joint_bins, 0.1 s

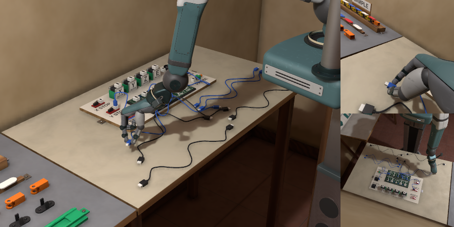R joints -47 65 105 -31 30, 425 434 51, -12 31 -94, 92 40 2, 2, tips 15 33 125, 16 56 126, 6 45 65. Torso joints 836. Base. Camera -654 1175 867, 67 -56 -49, -64 -76 -1

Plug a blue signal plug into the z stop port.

135 123 130 129 133 0 128 128 128 128 128 128 128 128 128 128 128 128 128
